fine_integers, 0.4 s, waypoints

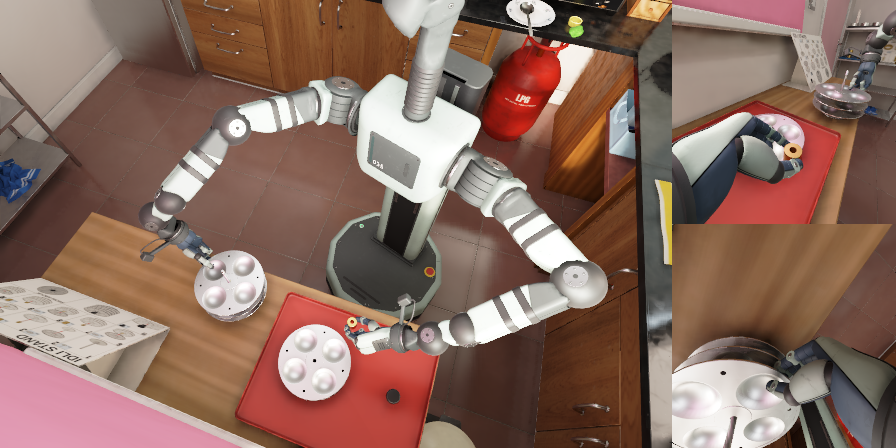R 581 -252 75, -5 88 -47, -23 -47 -86, 1, tips 13 27 104, 20 41 105, 5 41 104, -8 36 47. L 477 149 106, -20 -74 -64, -97 26 1, 9, tips 12 -24 104, 13 -54 105, 5 -38 53, -8 -35 47. Base. Camera 707 274 1049, -39 -30 -87, -62 78 0
58104,-25196,7461,-20525,2053,1916,97,1274,2742,10395,2032,4070,10475,525,4129,10376,-838,3586,4710,47654,14939,10615,14363,-18684,6668,912,1240,-2423,10429,1257,-5411,10538,526,-3780,5255,-830,-3503,4744,0,0,0

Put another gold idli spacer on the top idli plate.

58116,-25668,7612,-20514,2060,1902,1790,1271,2227,10387,2052,5162,10522,524,5492,10460,-837,3475,5125,50827,5516,13346,14450,-18622,6710,0,1387,-3748,10011,1487,-3962,10133,523,-3733,5317,-829,-3551,4694,0,-7,-1
